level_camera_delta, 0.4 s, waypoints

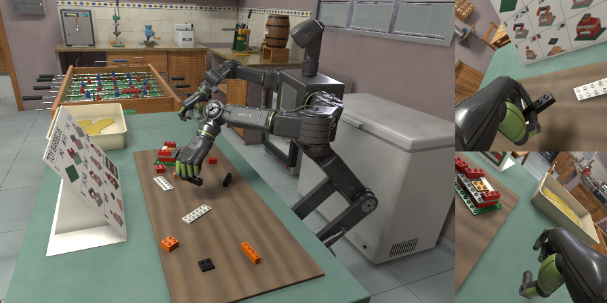R -148 493 1392, -1 100 1, -96 0 -29, 27, tips 16 18 106, 17 76 108, 6 43 74, -10 40 66, -21 39 60. L -101 496 865, 0 100 1, 64 -1 77, 4, tips 18 -31 107, 18 -58 109, 6 -44 67, -9 -40 60, -21 -40 54. Base. Camera 581, 2 42 91, 100 -4 0

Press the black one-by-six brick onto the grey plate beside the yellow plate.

R500500500500500500499t500499499m500500500r500500500l500500500 L471489601500543500496t499498497i502507496m500500496r499499497l500499498 B500500500
